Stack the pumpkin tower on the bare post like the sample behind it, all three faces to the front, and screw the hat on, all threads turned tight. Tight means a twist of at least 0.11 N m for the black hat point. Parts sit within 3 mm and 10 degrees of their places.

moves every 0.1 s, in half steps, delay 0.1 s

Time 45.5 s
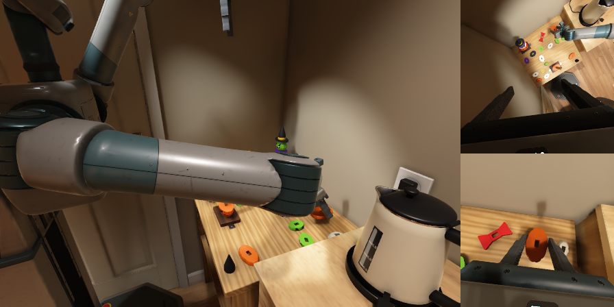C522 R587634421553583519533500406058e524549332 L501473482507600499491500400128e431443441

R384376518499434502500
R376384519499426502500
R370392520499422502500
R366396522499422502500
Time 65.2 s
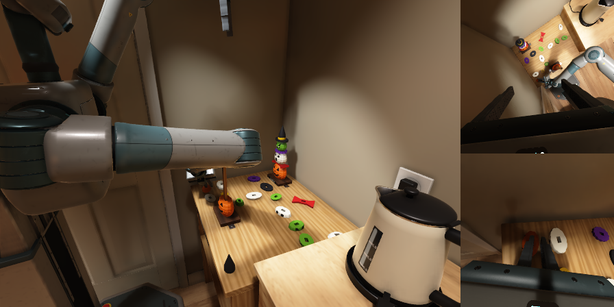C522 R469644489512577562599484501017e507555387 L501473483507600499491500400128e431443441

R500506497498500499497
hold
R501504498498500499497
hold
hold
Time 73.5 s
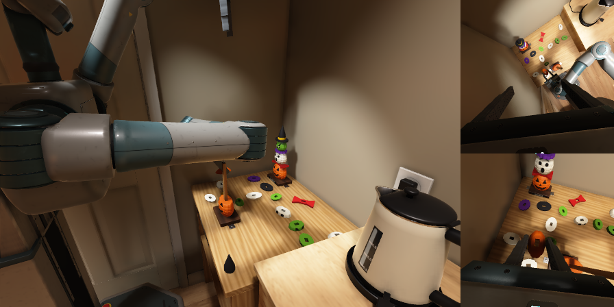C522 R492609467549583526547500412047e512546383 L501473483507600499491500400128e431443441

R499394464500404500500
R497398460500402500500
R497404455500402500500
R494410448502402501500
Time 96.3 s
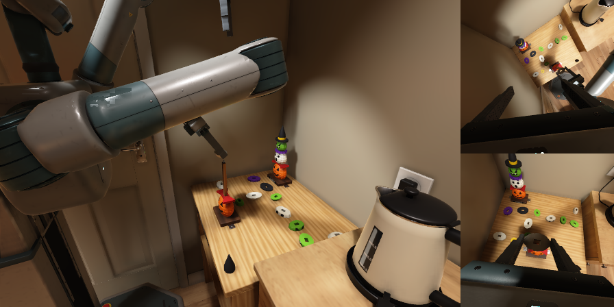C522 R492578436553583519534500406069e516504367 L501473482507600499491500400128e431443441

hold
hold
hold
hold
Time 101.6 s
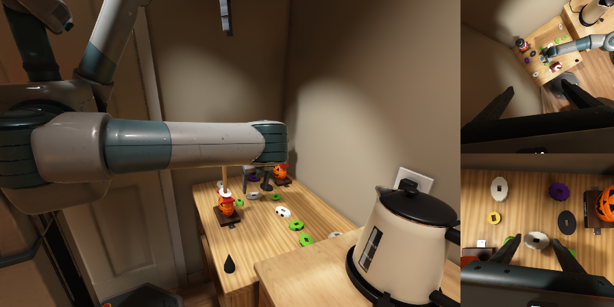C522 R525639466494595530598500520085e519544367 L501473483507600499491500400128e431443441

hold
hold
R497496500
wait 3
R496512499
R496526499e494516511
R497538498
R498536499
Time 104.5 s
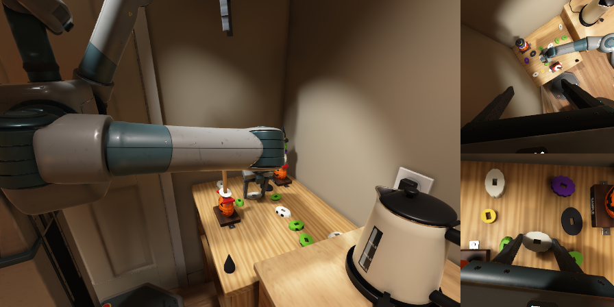C522 R525646466493595530598500520077e518548368 L501473483507600499491500400128e431443441

R481370478500448500500
R476360472502428501500
R471360466502416501500
R466366459500408503500
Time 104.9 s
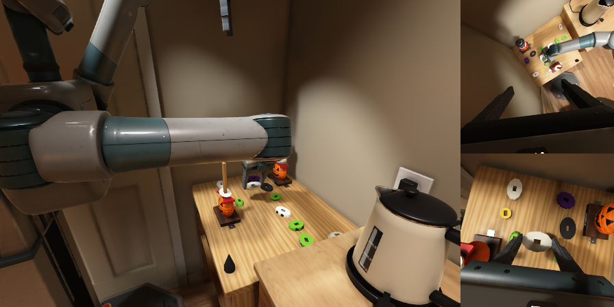C522 R523629464488595529591500541077e521539364 L501473483507600499491500400128e431443441

R462370454500404503500
R459372449499404502500
R455374446499404502500
R449376444500404500500e496440512
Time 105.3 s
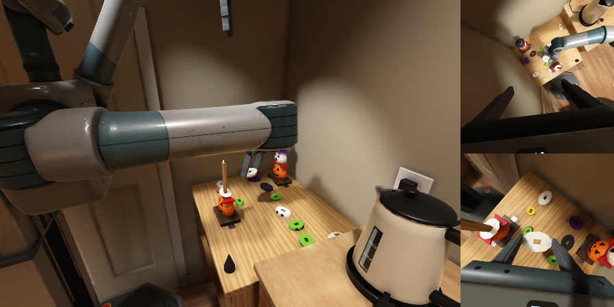C522 R518608457475595520560500580077e522531361 L501473483507600499491500400128e431443441

R446380442500402500500e494442508
R440386440498402499500e492440511
R430394437498406499500e492444511
R417416430498416499500e495452496
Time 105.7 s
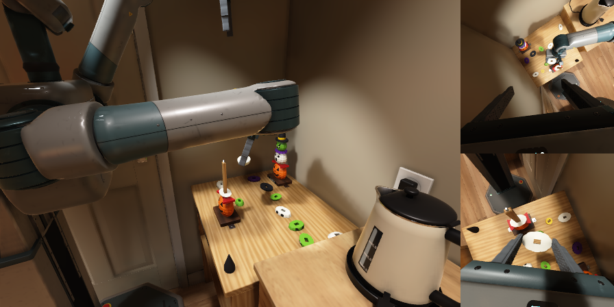C522 R511590448469595505513499599077e521521360 L501473483507600499491500400128e431443441

R405440426497430500500
R411470428497452500500
R427492437499470502500
R453502457499486502500
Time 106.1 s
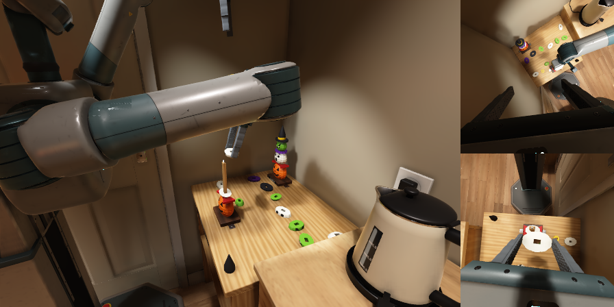C522 R498579438471595492473500596077e521514358 L501473483507600499491500400128e431443441

hold
R487502490
hold
hold
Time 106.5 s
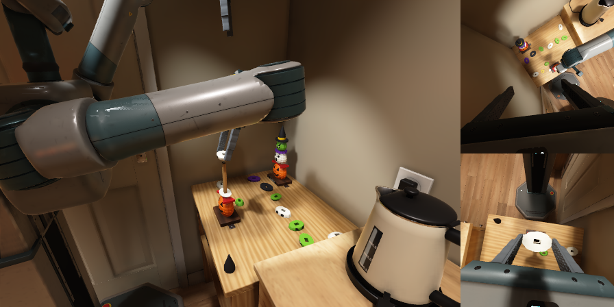C522 R492579432471595490467500594077e522514355 L501473482507600499491500400128e431443441

hold
R497508498
R498518499
R498526499
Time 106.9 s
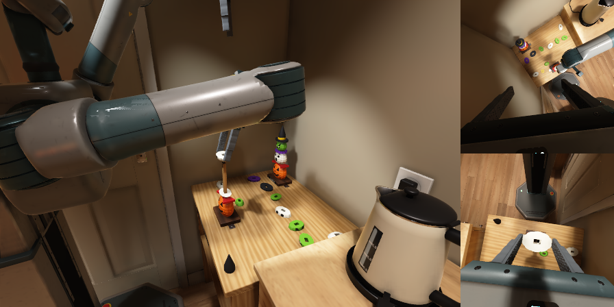C522 R492580432471595490467500594077e522514355 L501473483507600499491500400128e431443441

R497526500
R497524500
R497524500
R498530499
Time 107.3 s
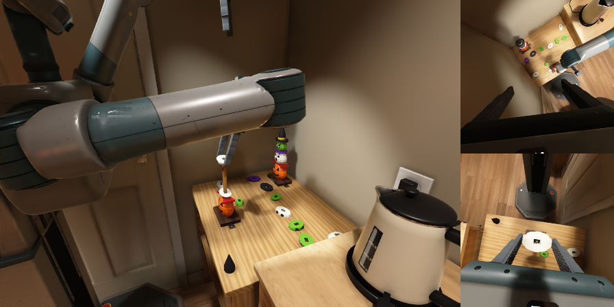C522 R492584432471595490467500594077e522517355 L501473483507600499491500400128e431443441

R497542498
R498566499e503538502
R498590499e502546507
R497608500e502560507
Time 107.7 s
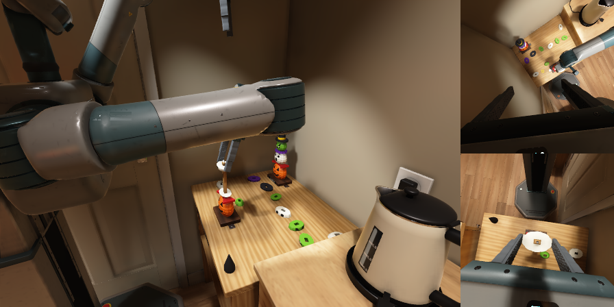C522 R492592432471595490467500594077e523521355 L501473482507600499491500400128e431443441

R498618499
R498608499
R498594499
R498568499
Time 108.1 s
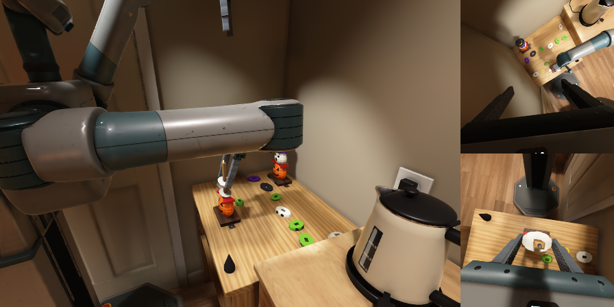C522 R492609432470595489467500594077e523530356 L501473483507600499491500400128e431443441

R497546500
R497526500
R497512500500498500510
hold
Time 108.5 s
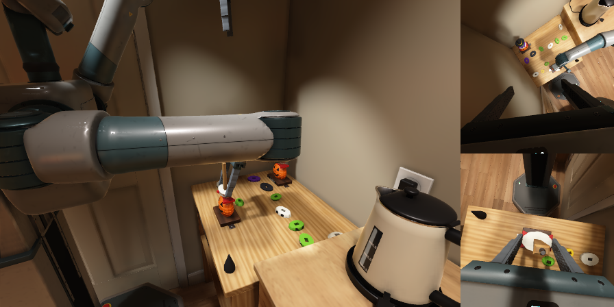C522 R492617432470595490467500594078e523536357 L501473483507600499491500400128e431443441

hold
hold
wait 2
R510468503
R524436508
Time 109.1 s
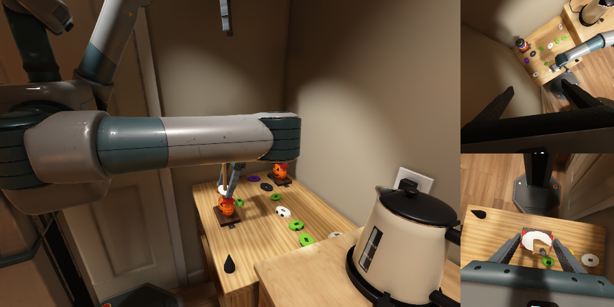C522 R492617432470595489466500594087e523537357 L501473483507600499491500400128e431443441

R551406526501500496500
R572398544503502492500
R594420571506500485500e485446554
R607456594508500479504e476460575
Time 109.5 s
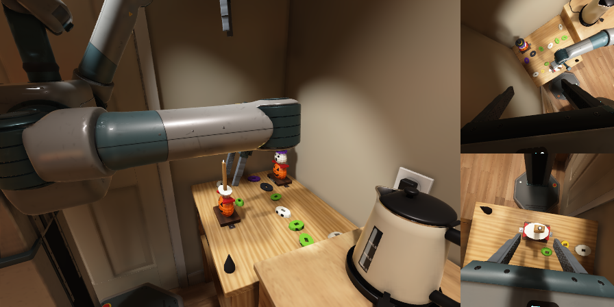C522 R500604437473596490467500594087e522530358 L501473482507600499491500400128e431443441

R607502611509500472500e468486596
R596536622510502467500
R558566629512502464500
R517584630515500461500
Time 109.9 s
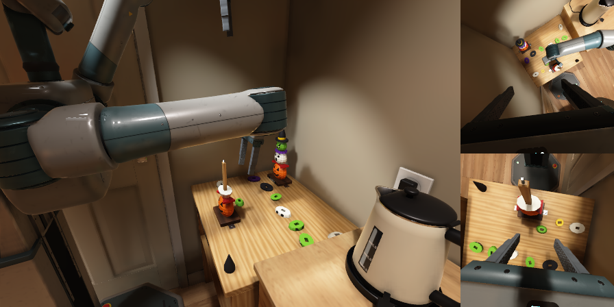C522 R516604454485599495467500594091e518526371 L501473483507600499491500400128e431443441

R467592623514500458500
R429594614515500456500
R398592601515500456500
R382590594516500459500
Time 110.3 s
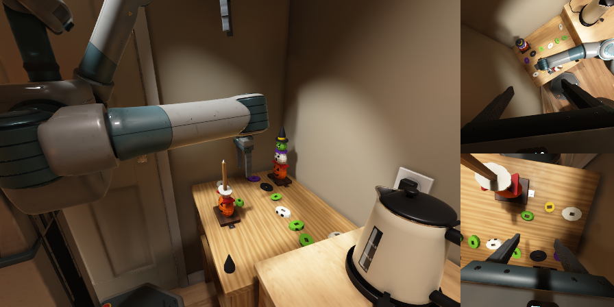C522 R512618472507600501468501595091e511531387 L501473483507600499491500400128e431442440

R375588589514500468500
R379586584511500476500
R401578575
R423566565504498491500
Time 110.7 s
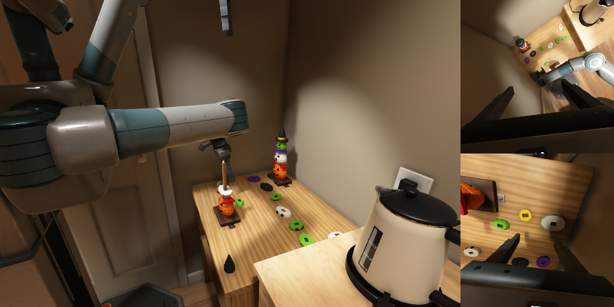C522 R494632486524597507468501595091e500537402 L501473483507600499491500400128e431443441

R455542543
hold
R491506506503500500500
hold
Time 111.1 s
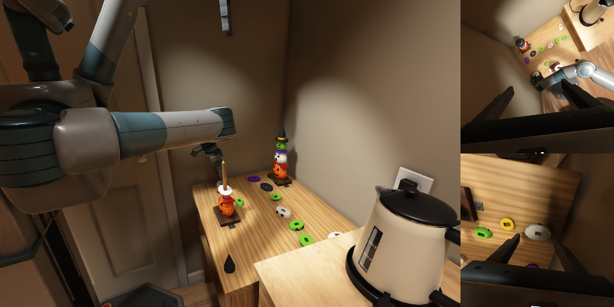C522 R487639493526596508467501594091e490544411 L501473483507600499491500400128e431443441

hold
R498498499
R498500499
R498514499
R498526499500502500500
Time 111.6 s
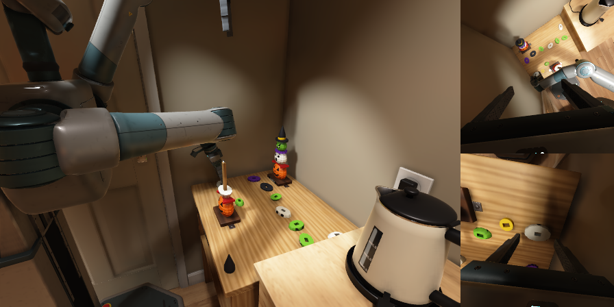C522 R486640494526596509467500595091e490544411 L501473483507600499491500400128e431443441

R500536497
R500536497
R498530496
R500520497
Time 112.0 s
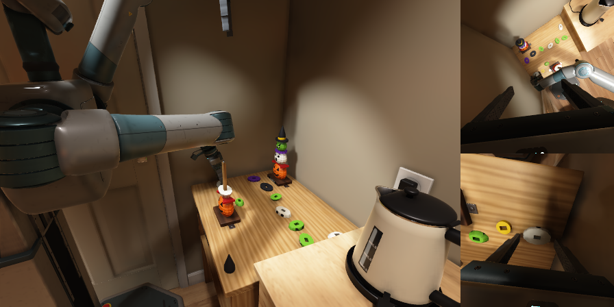C522 R486644494526596508468500595091e489547412 L501473483507600499491500400128e431443441

hold
hold
hold
R500498497500500500480
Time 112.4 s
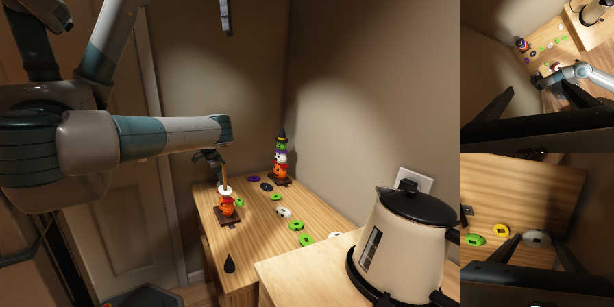C522 R486647494526596508468500595091e488549412 L501473483507600499491500400128e431443441

hold
hold
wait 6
R499498494
hold
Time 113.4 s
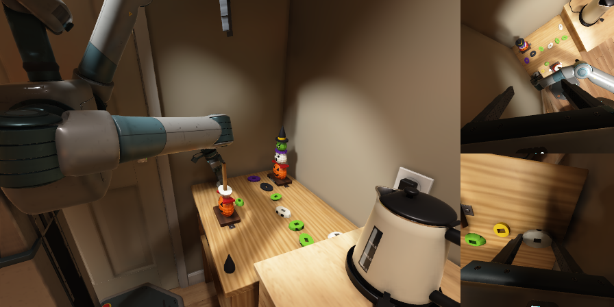C522 R487647494526596508468500595078e488549412 L501473483507600499491500400128e431443441

hold
R500498497
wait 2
R499468494
R500436487
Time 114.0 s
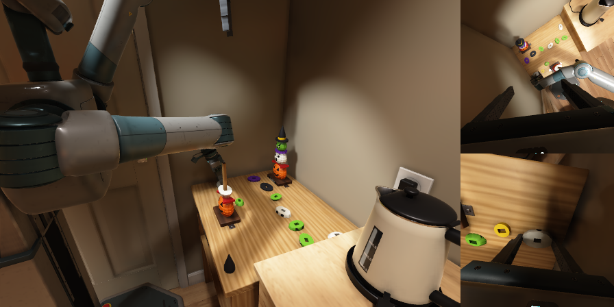C522 R487647493526596508468500595078e488549412 L501473483507600499491500400128e431443441

R502396474
R503370460
R502356444500500500500
R505352431
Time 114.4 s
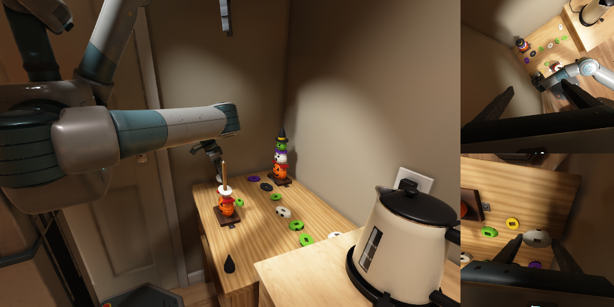C522 R487632490526596509468500595078e493540409 L501473483507600499491500400128e431443441

R505352421500500500500
R505354414
R507356408
R508360403
